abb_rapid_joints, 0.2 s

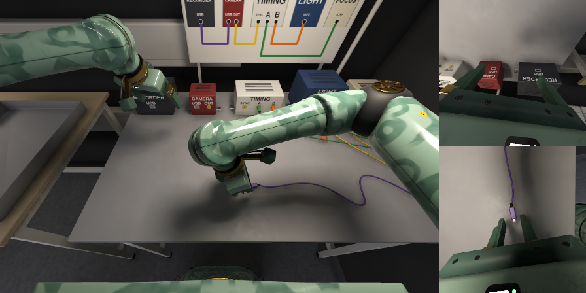R joints 93 11 -100 113 132 -137 56, 366 -75 40, 8 -42 -91, -99 -16 -1, 32. L joints 108 44 -96 103 102 -85 72, 581 184 153, 41 -10 -91, 25 97 1, 110. Torso joints 285. Base. Head 0 52. Camera 163 0 463, 61 0 -79, 0 -100 0
T_ROB_R: MoveAbsJ [93.3,10.7,-100.2,113.2,132.5,-136.6,56.3], vmax, fine, tool0;
T_ROB_R: g_MoveTo 31.6;
T_ROB_L: MoveAbsJ [107.8,43.9,-95.7,103.3,101.8,-84.7,72.2], vmax, fine, tool0;
T_ROB_L: g_MoveTo 110.0;
Set_torso [284.8];
Set_base [0.0,0.0,0.0];
Set_head [0.1,52.1];

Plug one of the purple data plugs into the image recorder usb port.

T_ROB_R: MoveAbsJ [92.6,10.8,-100.5,113.4,131.6,-136.4,56.4], vmax, fine, tool0;
Set_base [0.2,0.0,0.0];
